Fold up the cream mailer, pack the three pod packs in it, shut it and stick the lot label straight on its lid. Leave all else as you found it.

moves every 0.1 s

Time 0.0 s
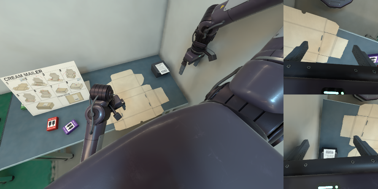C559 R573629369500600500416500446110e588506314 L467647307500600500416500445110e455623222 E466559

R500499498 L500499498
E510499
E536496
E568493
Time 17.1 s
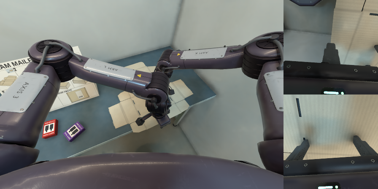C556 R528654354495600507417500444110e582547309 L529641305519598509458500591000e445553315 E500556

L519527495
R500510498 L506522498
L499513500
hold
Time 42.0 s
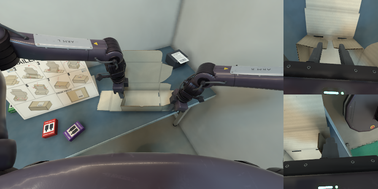C556 R544649327474597500499499400000e614545290 L476637345501600501501499600040e419536309 E500556

R477503532
R467505522
R462505508501500500500
R461504495
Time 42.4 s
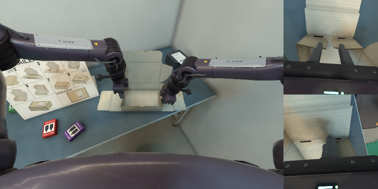C556 R531651336474597500499500400000e603548300 L477638345501600501501499600040e419536309 E500556

R469503485
R478503482e491500506
R489502488e496499503
R496501497
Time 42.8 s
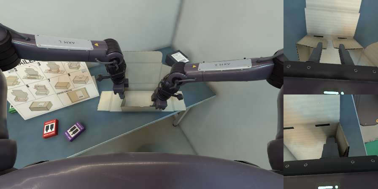C556 R521653330474597501498500400000e598550303 L477639345501600501501499600041e420537309 E500556

hold
hold
hold
hold
R500501501
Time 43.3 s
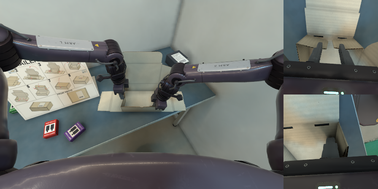C556 R521653330474597501499500400000e598550303 L477639345501600501501499600041e420537309 E500556

R499501502
hold
hold
hold
R508498510
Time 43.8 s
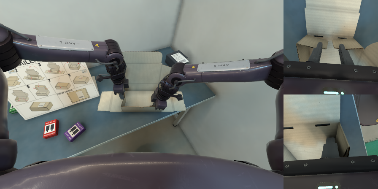C556 R521654331474597501499500400000e598550303 L477639345501600501501499600041e420537309 E500556

R519495520
R532493528500500504500
R541492534500500508500
R547492533500500513500
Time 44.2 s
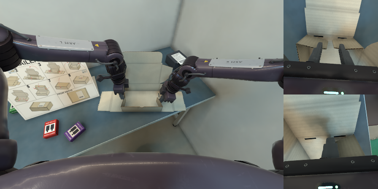C556 R535651342468595501498500400000e605549298 L477639345501600501501499600041e420537309 E500556

R547493530500500517500e527503477
R546494532500500518500e517504485
R538495538500500516500
R520498547500500509500
